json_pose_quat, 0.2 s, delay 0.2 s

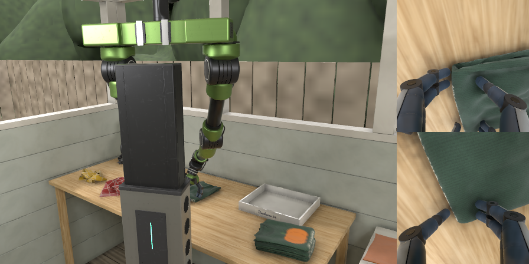R 468 22 827, 11 -8 -99, 77 -62 14, 45, tips 0 -32 145, 12 30 147, -12 30 147. L 531 142 826, 11 -9 -99, 75 -65 14, 45, tips 0 32 146, 12 -30 147, -12 -30 147. Base. Camera -1202 -483 1659, 93 26 -25, 27 -96 -2
{"right": {"position": [0.468, 0.022, 0.827], "rotation": [0.061, 0.899, 0.432, 0.029], "gripper": 0.045, "thumb": [0.000, -0.032, 0.145], "index": [0.012, 0.030, 0.147], "middle": [-0.012, 0.030, 0.147]}, "left": {"position": [0.531, 0.142, 0.826], "rotation": [0.063, 0.907, 0.416, 0.030], "gripper": 0.045, "thumb": [0.000, 0.032, 0.146], "index": [0.012, -0.030, 0.147], "middle": [-0.012, -0.030, 0.147]}, "base": [0.000, 0.000, 0.000]}

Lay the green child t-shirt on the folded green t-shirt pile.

{"right": {"position": [0.468, 0.021, 0.821], "thumb": [0.000, -0.031, 0.145], "middle": [-0.012, 0.030, 0.146]}, "left": {"position": [0.531, 0.141, 0.820], "middle": [-0.012, -0.031, 0.147]}}
